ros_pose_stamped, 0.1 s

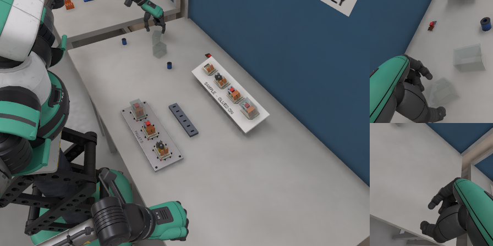R 378 -410 182, 0 0 -100, 96 26 0, 14, tips 15 26 124, 15 67 126, 7 44 74, -10 40 66, -21 39 59. L 457 571 72, 0 0 -100, -93 37 0, 38, tips 15 -11 124, 15 -83 125, 6 -44 74, -10 -40 66, -22 -39 60. Base. Camera 361 -641 846, 13 62 -77, 98 -18 2
right_pose: {position: {x: 0.3779, y: -0.4098, z: 0.1823}, orientation: {x: -0.607, y: -0.794, z: -0.001, w: 0.000}}
right_gripper: {position: 0.0141}
right_thumb: {thumb_x: 0.0153, thumb_y: 0.0264, thumb_z: 0.1241}
right_index: {index_x: 0.0149, index_y: 0.0673, index_z: 0.1256}
right_middle: {middle_x: 0.0066, middle_y: 0.0436, middle_z: 0.0744}
right_ring: {ring_x: -0.0099, ring_y: 0.0399, ring_z: 0.0660}
right_little: {little_x: -0.0210, little_y: 0.0390, little_z: 0.0594}
left_pose: {position: {x: 0.4567, y: 0.5707, z: 0.0721}, orientation: {x: 0.563, y: -0.826, z: -0.001, w: 0.000}}
left_gripper: {position: 0.0376}
left_thumb: {thumb_x: 0.0150, thumb_y: -0.0108, thumb_z: 0.1243}
left_index: {index_x: 0.0154, index_y: -0.0832, index_z: 0.1254}
left_middle: {middle_x: 0.0061, middle_y: -0.0436, middle_z: 0.0740}
left_ring: {ring_x: -0.0101, ring_y: -0.0405, ring_z: 0.0661}
left_little: {little_x: -0.0217, little_y: -0.0388, little_z: 0.0596}
base: {forward: 0.0000, left: 0.0000, turn_left: 0.000}

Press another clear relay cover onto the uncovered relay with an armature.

right_pose: {position: {x: 0.3780, y: -0.4099, z: 0.1821}, orientation: {x: -0.607, y: -0.795, z: -0.001, w: 0.001}}
right_gripper: {position: 0.0136}
right_thumb: {thumb_x: 0.0155, thumb_y: 0.0262, thumb_z: 0.1241}
right_index: {index_x: 0.0148, index_y: 0.0670, index_z: 0.1255}
right_middle: {middle_x: 0.0057, middle_y: 0.0435, middle_z: 0.0737}
right_ring: {ring_x: -0.0100, ring_y: 0.0404, ring_z: 0.0654}
right_little: {little_x: -0.0206, little_y: 0.0390, little_z: 0.0595}
left_pose: {position: {x: 0.4566, y: 0.5706, z: 0.0721}, orientation: {x: 0.564, y: -0.826, z: -0.001, w: 0.000}}
left_gripper: {position: 0.0378}
left_thumb: {thumb_x: 0.0150, thumb_y: -0.0106, thumb_z: 0.1243}
left_index: {index_x: 0.0154, index_y: -0.0834, index_z: 0.1254}
left_middle: {middle_x: 0.0061, middle_y: -0.0438, middle_z: 0.0733}
left_ring: {ring_x: -0.0102, ring_y: -0.0407, ring_z: 0.0660}
left_little: {little_x: -0.0214, little_y: -0.0388, little_z: 0.0596}
